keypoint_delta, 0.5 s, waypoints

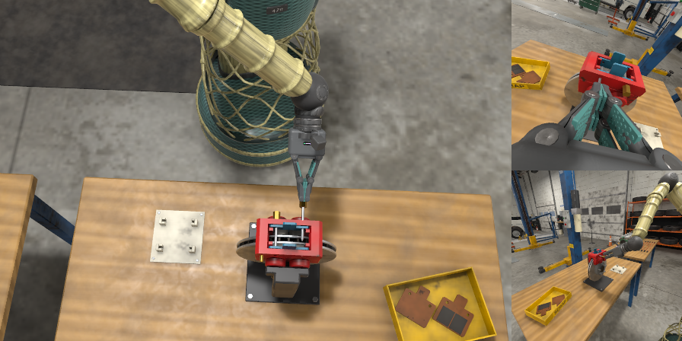R 105 1134 387, -4 52 -86, -100 0 4, 0. Base. Camera 1435, -1 93 36, 100 1 0

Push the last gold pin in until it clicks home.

R497503455501499499501499499 B500500500
